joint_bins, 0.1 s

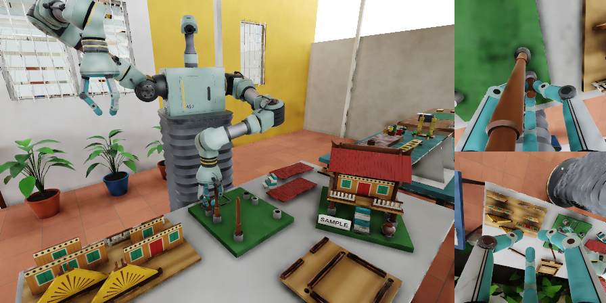R joints -13 130 22 113 -80 95 93, 375 -365 439, 0 0 -100, 0 100 0, 29, tips 0 -23 147, 20 11 147, -20 11 147. L joints 76 1 -104 92 -131 88 5, 411 -86 76, 0 -4 -100, 45 -89 4, 11, tips 0 14 146, 11 -6 146, -12 -7 146. Torso joints 434. Base. Camera 1104 -328 530, -86 40 -33, 43 90 -2

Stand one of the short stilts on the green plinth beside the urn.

128 128 128 128 128 128 128 53 128 128 128 128 128 128 128 128 128 128 128 128 128 128 128 128 0 128 128 128 128 128 128 128 128 128 128 128 128 128
